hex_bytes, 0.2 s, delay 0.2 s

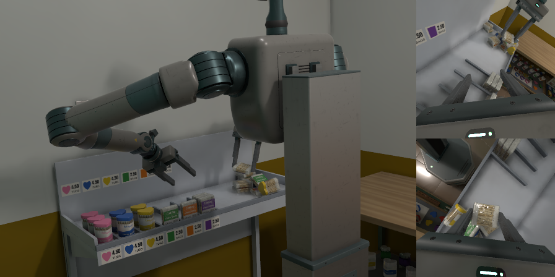R 122 501 1962, -21 98 -6, -87 -16 47, 75. L -124 481 1774, 50 65 57, 86 -41 -29, 86. Base. Camera 630, -1 19 98, 100 5 0

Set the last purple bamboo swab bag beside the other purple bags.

85A8428117E689197470288D7F786C7879018F854E800800800
